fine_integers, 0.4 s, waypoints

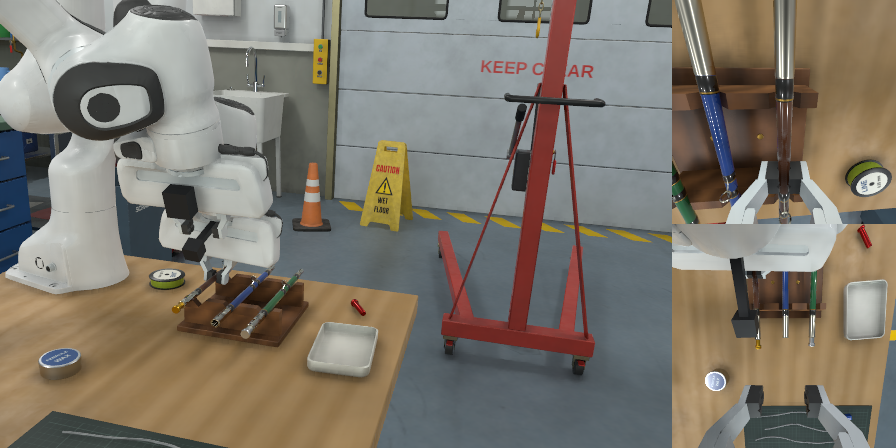R 418 163 1001, -2 29 -96, 100 5 0, 36. L 361 306 870, -7 -8 -99, -100 -6 7, 8. Camera 813 -523 1241, -28 92 -28, 95 30 4
41842,16312,100053,-20068,-21086,-2990,3553,36052,30589,87003,22140,-20755,150,777

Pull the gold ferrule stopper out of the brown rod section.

41651,20875,98921,-20069,-21075,-3019,3553,40809,35594,95345,22334,-21213,909,0
